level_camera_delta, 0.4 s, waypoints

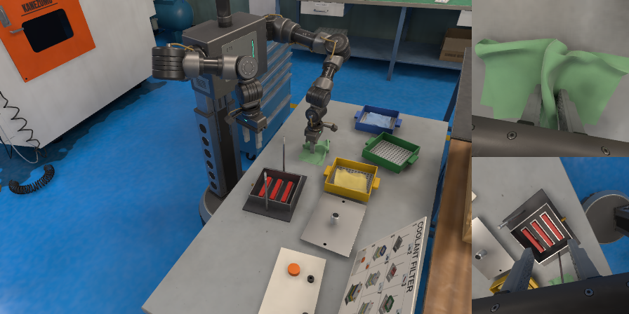R -7 748 976, 0 100 0, -68 0 73, 50. L 277 1027 1246, 0 100 0, -49 0 -87, 22. Base. Camera 1041, -6 64 77, 100 9 0

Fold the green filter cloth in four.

R500500500 L498501502500500500490 B500500500
